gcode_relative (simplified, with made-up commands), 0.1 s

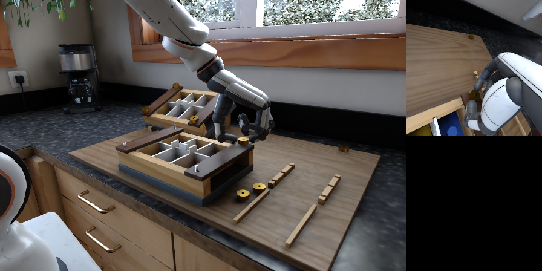R 585 -1 87, -2 0 -100, 75 -66 -1, 14, tips 25 41 154, 25 92 157, 9 61 105, -14 57 94, -31 56 85. Base. Camera 76 -391 334, 65 68 -33, 72 -70 -3

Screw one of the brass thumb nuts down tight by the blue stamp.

G91 G1 X0.0 Y0.0 Z0.0 A0.0 B0.0 C2.3 S7.2
